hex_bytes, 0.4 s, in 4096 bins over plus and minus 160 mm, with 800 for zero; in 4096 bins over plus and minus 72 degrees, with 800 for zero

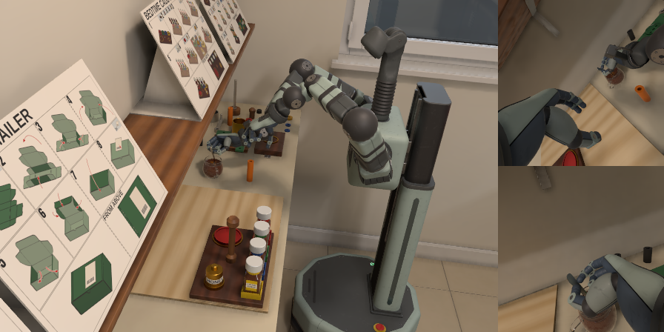R -83 876 1574, -59 42 -69, -75 3 66, 1, tips 15 28 91, 16 46 91, 6 37 54, -9 36 48. L 74 766 1448, 0 100 0, 99 0 -14, 46, tips 13 -10 104, 20 -69 106, 5 -69 105, -9 -34 55. Base. Camera 977, 3 51 86, 100 -6 0

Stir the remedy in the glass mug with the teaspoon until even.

8408C1867800800800FFF8008008008008008008008008008008008008008008008008008006BD800800800800800800800800800800800800800800800
